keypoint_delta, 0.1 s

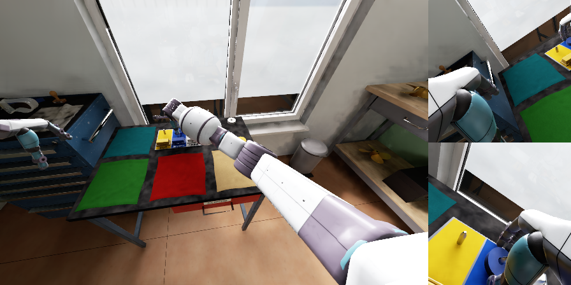R -231 598 707, 0 100 0, -15 0 99, 59, tips 21 21 153, 30 100 155, 6 99 154. L -593 394 357, 0 100 0, 17 0 -99, 119, tips 21 13 152, 30 -130 154, 6 -130 154. Base. Head -10 45. Camera 1426, 0 71 71, 100 0 0

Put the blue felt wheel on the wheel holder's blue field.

R500488500501500496499500505t500495501i500500499m500501501 L500500500 B500500500 E501500
